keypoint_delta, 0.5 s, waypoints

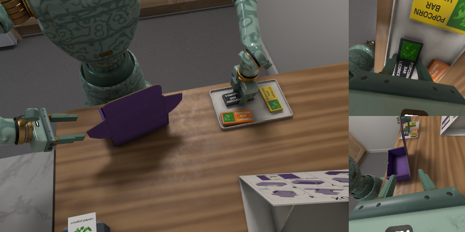R -287 680 367, 73 57 37, 45 -1 -89, 60. L 227 858 590, -1 100 1, 27 1 -96, 50. Base. Camera 876, -1 86 51, 100 2 0

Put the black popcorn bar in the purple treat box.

R500500500 L500456499499500504501501496 B500500500
